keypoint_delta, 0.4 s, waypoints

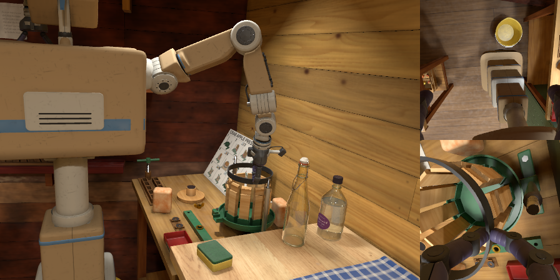R 185 428 1113, -1 95 32, 1 32 -95, 0, tips 0 -7 145, 0 6 145. L -658 64 1305, 0 100 0, 94 0 33, 126, tips 0 75 146, 0 -74 147. Base. Camera 1476, 2 25 97, 100 -6 0

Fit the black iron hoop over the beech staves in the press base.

R499504501502499502502502493t500536473i500455461 L499500500 B500500500
